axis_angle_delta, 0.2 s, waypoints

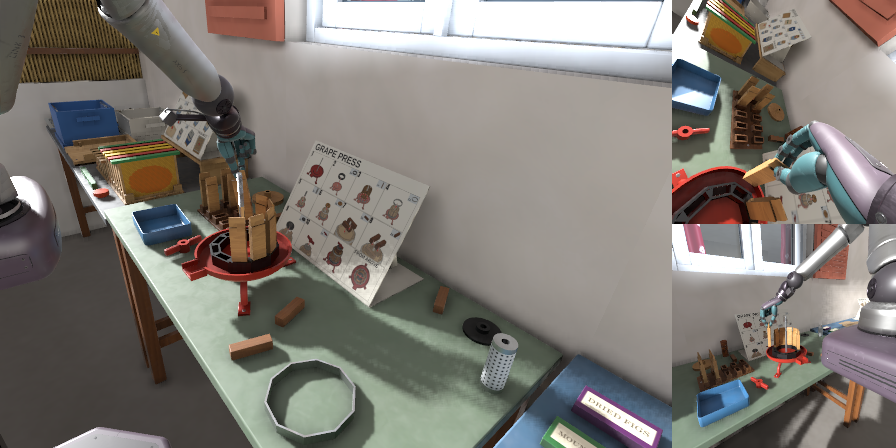R 523 100 244, 16 -1 -99, 53 84 8, 1, tips 15 38 124, 23 55 125, 5 54 125, -10 42 56, -22 42 51. Base. Camera 160 -728 569, 56 69 -46, 79 -61 5

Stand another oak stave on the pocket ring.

position: -0.4 -0.8 -0.9; rotation: -0.31 -0.37 -0.88 1.2; gripper: 0.0; thumb: 0.3 2.1 -0.9; index: -0.2 -1.1 -0.5; middle: 0.0 -1.0 -0.6; ring: 0.0 0.0 0.1; little: 0.0 0.0 0.0
base: 0.0 0.0 0.0
